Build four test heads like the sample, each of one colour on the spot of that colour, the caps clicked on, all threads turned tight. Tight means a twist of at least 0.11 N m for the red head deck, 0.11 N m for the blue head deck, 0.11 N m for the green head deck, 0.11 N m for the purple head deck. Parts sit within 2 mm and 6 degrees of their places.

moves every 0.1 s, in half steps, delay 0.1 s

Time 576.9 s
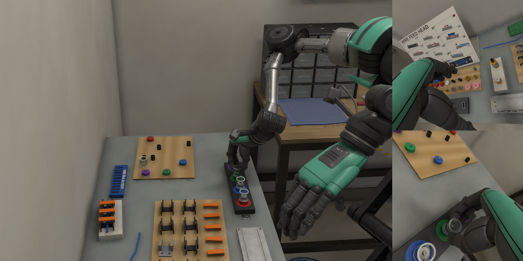C528 R530697557496600499450499587017t514532624i523565625m506562625r490543556l478542551e564618611 L549629412500600500589500546096t515512623i521394624m504394625r487393622l472396602e636633407

hold
Rt501509498i500495499m500496499
R500500500500498500500t500503500i500498500m500499500
Rt500499500i500501500m500501500
R500498500t500499500i499501500
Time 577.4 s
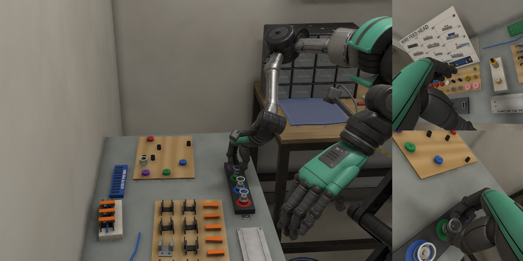C528 R530697557496600499450499587018t514531625i524566625m506563625r490543556l478542551e564618611 L549629412500600500589500546096t515512623i521394624m504394625r487393622l472396602e636633407

R500496500t500498500i500502500m500502500
R500490500t500498500i500502500m500502500
R500476500t500497500i500504500m500504500
R496462502t500496500i500502500r500500503l500499503
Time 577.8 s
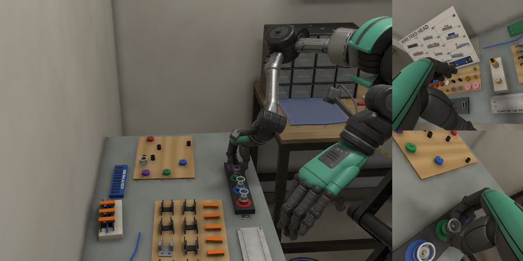C528 R530696556496600499449499586023t514529625i524568625m506565625r490543556l478542551e565618612 L549629412500600500589500546096t515512623i521394624m504394625r487393622l472396602e636634407

R469460512502496500500t501497500i500499500r500499504
R435466521502492500500m500501500r500498507l501498506
R403478529502488500500i500499500
R390486534500486498500r500500503l500500503
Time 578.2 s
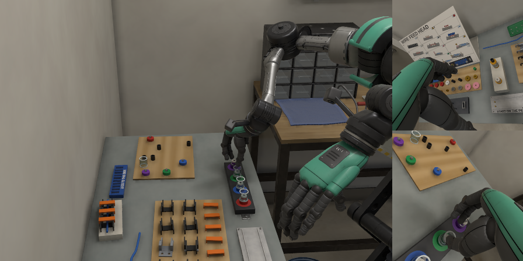C528 R524689559497600499447499585028t515525625i524569625m506568625r490541560l478540555e566616614 L550629412500600500589500546096t515512623i521394624m504394625r487393622l472396602e636633407

R384492536500486498500r500500502l500500502
R384494536500486500500r500500502l500500502
R384498534502484500500e483492481
R384500534502484500500r500500501
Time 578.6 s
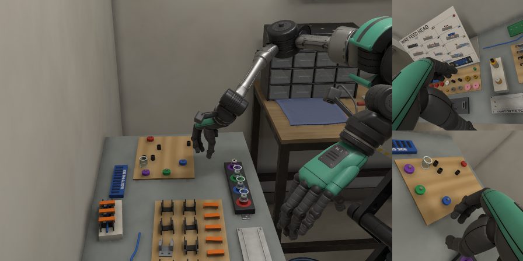C528 R502687565499600499440500580028t515525625i524569625m506569625r490541565l478539559e565615613 L549629412500600500589500546096t515512623i521394624m504394625r487393622l472396602e636634407

R384500534502484500500
R384506536500486502500
R384512536500484502500
R388520534500484500500
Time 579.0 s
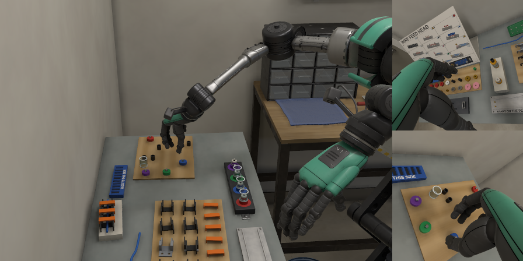C528 R478687572500600500431500573028t515525625i524569625m506569625r490541565l478539559e560615606 L549629412500600500589500546096t515512623i521394624m504394625r487393622l472396602e636634407

R405528527502486500500
R429536520502490502500
R457536512500492502500
R478530507
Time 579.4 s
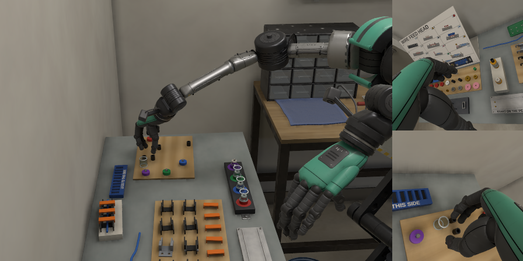C528 R459693578501600500425501566028t515525625i524569625m506569625r490541565l478539559e554619594 L549629412500600500589500546096t515512623i521394624m504394625r487393622l472396602e636634407

R492518502500498502500
hold
hold
hold
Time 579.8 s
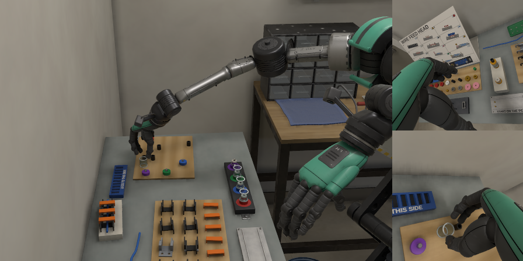C528 R456697579500600500423500564028t515525625i524569625m506569625r490541565l478539559e553621590 L549629412500600500589500546096t515512623i521394624m504394625r487393622l472396602e636634407

hold
R502508498
R502518498
R502524498
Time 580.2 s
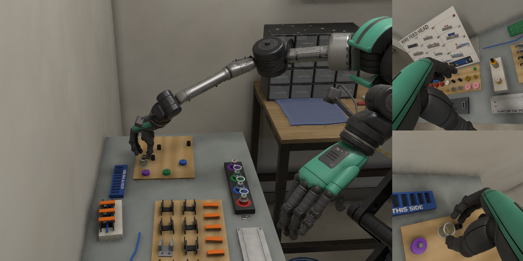C528 R457698579500600500423500564028t515525625i524569625m506569625r490541565l478539559e553621590 L549629412500600500589500546096t515512623i521394624m504394625r487393622l472396602e636634407

R500522500
R500518500
R500512500
hold
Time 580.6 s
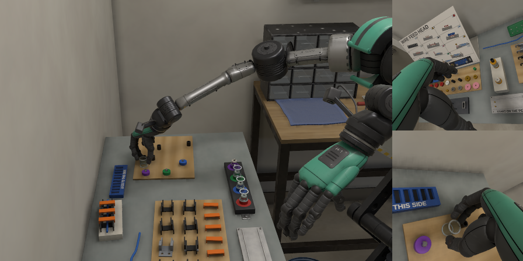C528 R457702579500600500424500564028t515525625i524569625m506569625r490541565l478539559e552624588 L549629412500600500589500546096t515512623i521394624m504394625r487393622l472396602e636634407

hold
hold
Rt500506500i500495500m500495500
hold
Rt500506500i500494500m500495500
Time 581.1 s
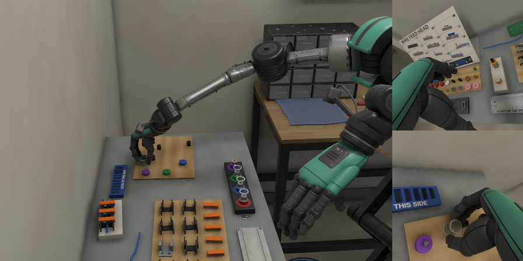C528 R457702579500600500424500564023t515528625i524566626m506566625r490541565l478539559e552624588 L549629412500600500589500546096t515512623i521394624m504394625r487393622l472396602e636634407

Rt500501500i500499500m500495500
Rt500504499i500498500m500499500
Rt501509498i499496499m500498499r500500499l501500499
Rt501513496i499494498m500497498r500500497l501500497
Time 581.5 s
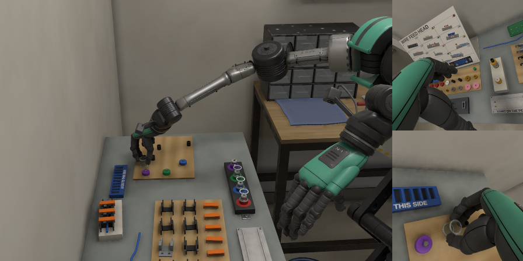C528 R457702579500600500424500564020t515529625i524564626m506563626r490541565l478539559e552624588 L549629412500600500589500546096t515512623i521394624m504394625r487393622l472396602e636634407

Rm500496498
R500490500t501512497i499493498m500494498r500500497l501500497
R500470500r500500497
R510448499l500500498
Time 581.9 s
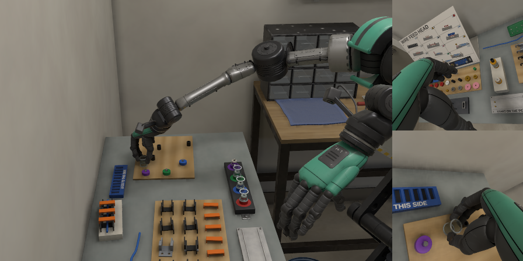C528 R456701579500600500424500564018t515531625i524564626m506563625r490541562l479539556e552624588 L549629412500600500589500546096t515512623i521394624m504394625r487393622l472396602e636634407

R526430499r500500497l500500498
R554430497
R584442494498500502500t502513496i499493498r500501497l500501498
R608462493l500501498
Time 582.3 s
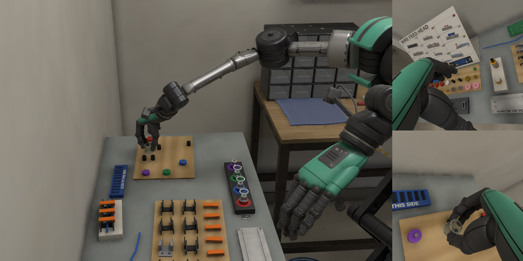C528 R463689578499600500424500564018t515531625i524564626m507563625r491540559l479540553e555617598 L549629412500600500589500546096t515512623i521394624m504394625r487393622l472396602e636634407

R620476492
R622488490500500500500m499494497r499501499l500501499
R624494488
R624500488498500500500
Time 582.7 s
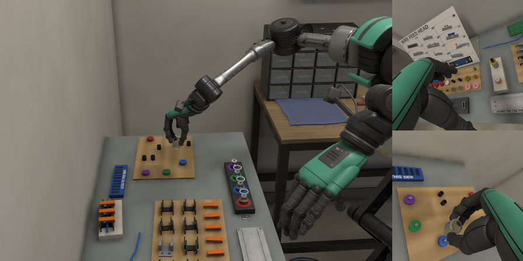C528 R486684576497600500424498564018t515531624i524564626m506563625r490542557l478541551e567613615 L549629412500600500589500546096t515512623i521394624m504394625r487393622l472396602e636634407

R624502490r500501499
R624506490
R624508490
R614512490500500500500
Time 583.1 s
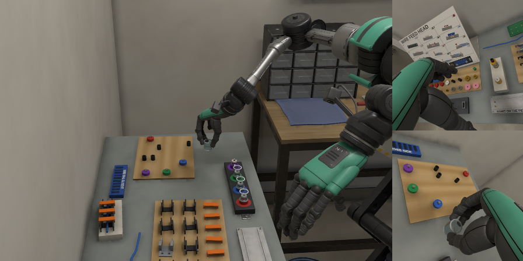C528 R511684574496600499424498565017t515531624i524564626m506563625r490543556l478541551e578612625 L549629412500600500589500546096t515512623i521394624m504394625r487393622l472396602e636634407

R596518491
R568522495
R536526496
R514522499
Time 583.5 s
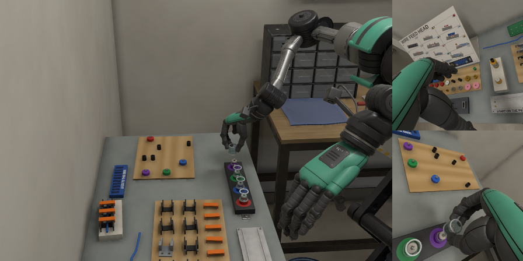C528 R528688573496600499424498565017t515531624i524564626m506563625r490543556l478541551e585611629 L550629412500600500589500546096t515512623i521394624m504394625r487393622l472396602e636634407

R504514500
hold
hold
hold
R500502498498500500500
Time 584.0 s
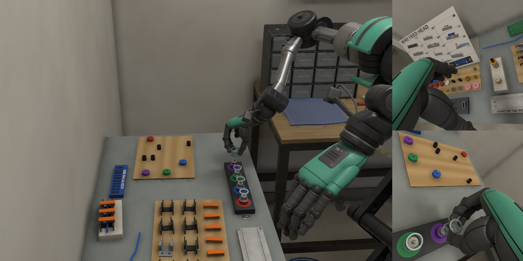C528 R529690573496600499424498565017t515531624i524564626m506563625r490543556l478541551e584612629 L549629412500600500589500546096t515512623i521394624m504394625r487393622l472396602e636634407

R498506498498500498500
R498516498
R500522500
R500524500
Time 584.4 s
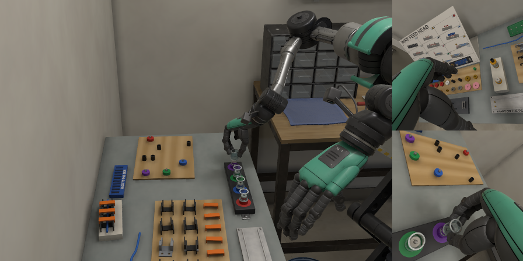C528 R529692572497600498424499565017t515531624i524564626m506563625r490543556l478541551e584612628 L549629412500600500589500546096t515512623i521394624m504394625r487393622l472396602e636634407

R500520500
R500516500
R500512500
hold
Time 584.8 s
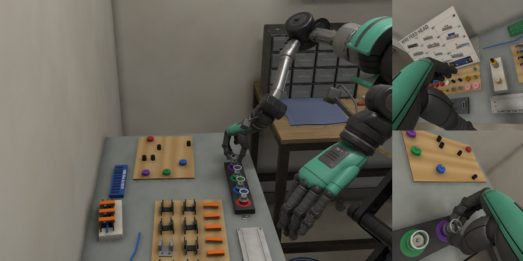C528 R529696572497600498424499565017t515531624i524564626m506563625r490543556l478541551e582613627 L549629412500600500589500546096t515512623i521394624m504394625r487393622l472396602e636634407

hold
hold
R502500500500498500500t501510498i499494499m500496499
Rt500503500i500498500m500499500
R500498500500498500500t500499500i500501500m500501500
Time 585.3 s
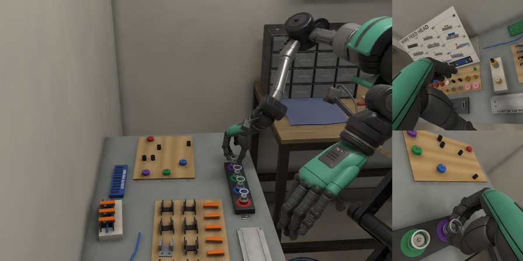C528 R529697572497600498423499564018t515531625i524564626m506563625r490543556l478541551e582613627 L549629412500600500589500546096t515512623i521394624m504394625r487393622l472396602e636634407

hold
R500496500t500498499i500502499m500502499
R500490500t500498500i500503500m500502500
R500478500t500495500i500504500m500504500r500499501l500499501
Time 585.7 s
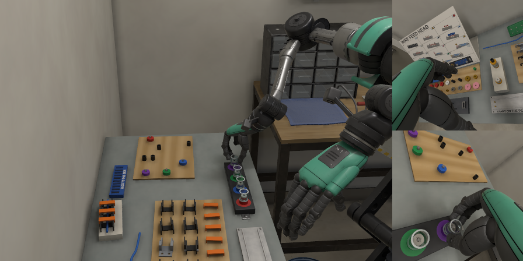C528 R529696572497600498423499564022t514528624i524566625m506565625r490543556l478541551e582613627 L549629412500600500589500546096t515512623i521394624m504394625r487393622l472396602e636634407

R496466502500502500500t500496500r500497503l500499504
R476458505t501498500r500498506l500499503
R450462511l501499506
R421472516502500498500m501500500r500500503
